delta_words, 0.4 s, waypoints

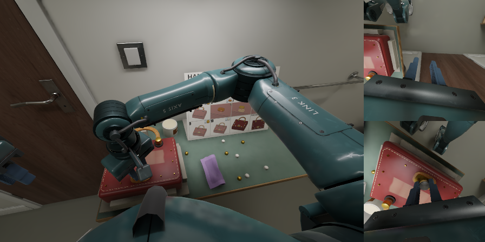R -126 369 173, 0 100 0, -58 0 -81, 23. L -393 310 129, -1 100 0, -100 -1 -1, 30. Base. Head -10 43. Camera 483, 0 68 73, 100 0 0

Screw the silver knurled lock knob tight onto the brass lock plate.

R left 1 down 1 near 1 cw 19 close 23 L right 0 B500500500
